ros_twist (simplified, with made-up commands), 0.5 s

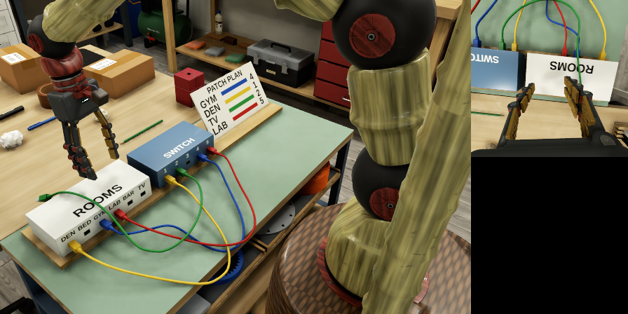R 621 107 120, -15 -3 -99, -13 99 -1, 68. Base. Camera -49 496 670, 48 -64 -60, -79 -61 0

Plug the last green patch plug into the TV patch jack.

twist: {linear: {x: 0.122, y: 0.168, z: -0.022}, angular: {x: -0.02, y: 0.15, z: 0.14}}
gripper: {position: 0.068}
cmd_vel: {linear: {x: 0.000, y: 0.000}, angular: {z: 0.000}}
